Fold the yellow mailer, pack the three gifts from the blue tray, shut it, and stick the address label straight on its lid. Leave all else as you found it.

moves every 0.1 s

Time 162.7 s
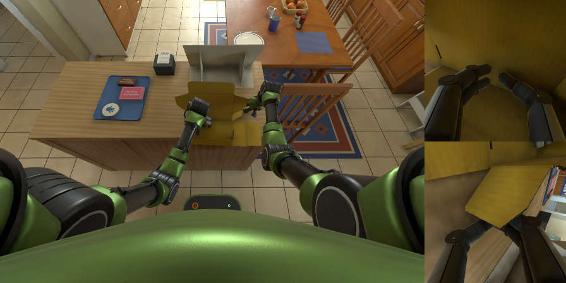C566 R536698391424564513436423502000t500496643i512504647m488503647e560642299 L491699365537590522407538503010t500513645i512486647m488486646e455652273 E500566

hold
hold
hold
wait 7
R504501492
R510502483501501500500
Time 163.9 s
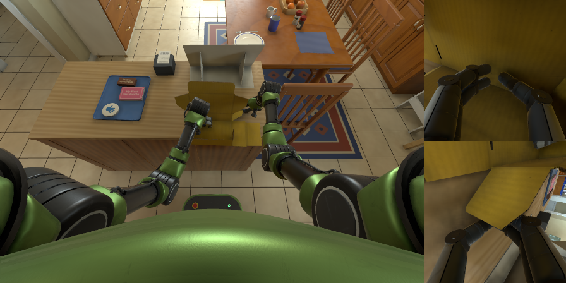C566 R536699390424564513436423502000t500496643i512504647m488503647e560642298 L491699365538590522407538503010t500513645i512486647m488486646e455652273 E500566

R517502473503504500500
R520501467506507500500
R516500462506507500500
R509500459
R497500458
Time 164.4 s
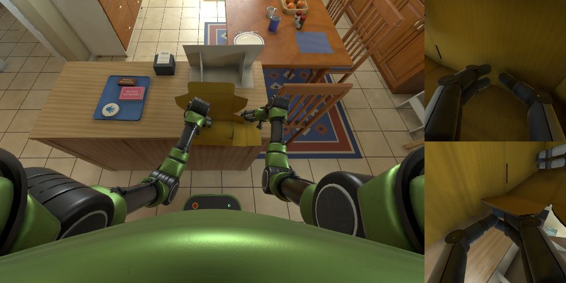C566 R543699375426563523436423502000t500496643i512504647m488503647e560651279 L491699365538590522407538503010t500513645i512486647m488486646e455652273 E500566

R485500459
R473500464
R465499472
R462498483
R462497492
